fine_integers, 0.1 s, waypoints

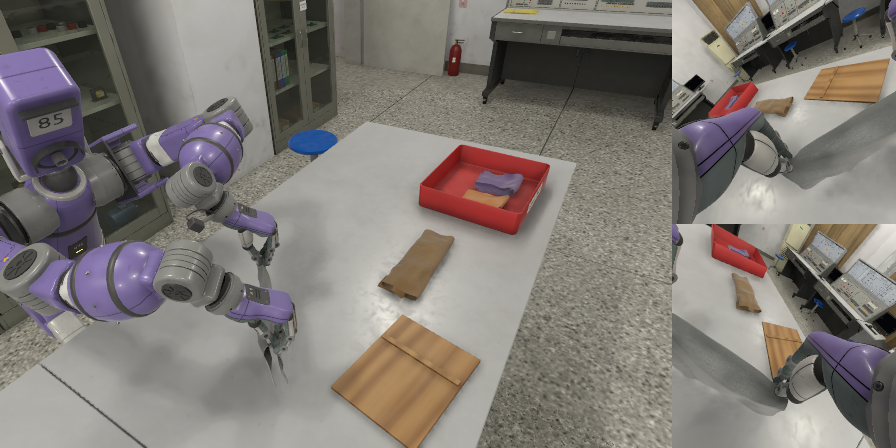R 738 -33 951, 1 1 -100, 71 70 1, 0, tips 15 39 124, 23 50 126, 4 48 125, -12 47 122. L 588 120 951, 1 1 -100, -71 -70 -1, 0, tips 14 -39 125, 19 -53 126, 3 -48 126, -13 -47 122. Base. Camera 1104 -385 1543, -44 68 -59, 85 52 -4
73825,-3281,95056,12117,28963,179,0,1507,3897,12444,2293,5022,12567,406,4841,12515,-1241,4722,12197,58774,11964,95092,-28881,12127,-90,0,1388,-3887,12525,1940,-5252,12589,275,-4826,12577,-1274,-4704,12168,0,0,0

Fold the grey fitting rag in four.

73928,-3452,94655,12187,28862,167,89,1782,6549,11231,1887,3323,11774,499,4076,12073,-1241,4718,12198,58603,11859,94691,-28852,12157,-49,0,1793,-6890,11165,1948,-3596,11877,478,-3896,12092,-1270,-4754,12157,-4,-29,1
